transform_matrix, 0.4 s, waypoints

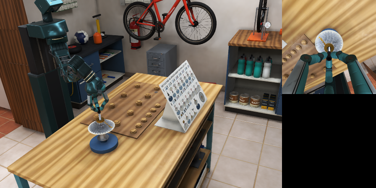R 636 -256 227, 1 0 -100, -88 -48 -1, 11, tips 0 -14 152, 12 7 152, -12 7 152. Base. Camera 1486 -1037 849, -53 72 -45, 82 57 -7
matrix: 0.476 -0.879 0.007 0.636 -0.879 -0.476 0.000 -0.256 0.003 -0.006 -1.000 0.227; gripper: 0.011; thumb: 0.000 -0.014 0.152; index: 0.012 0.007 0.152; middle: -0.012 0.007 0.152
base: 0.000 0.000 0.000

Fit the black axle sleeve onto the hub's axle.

matrix: 0.476 -0.879 0.007 0.637 -0.879 -0.476 0.000 -0.256 0.003 -0.006 -1.000 0.222; gripper: 0.000; thumb: 0.000 -0.009 0.150; index: 0.006 0.002 0.148; middle: -0.006 0.003 0.149
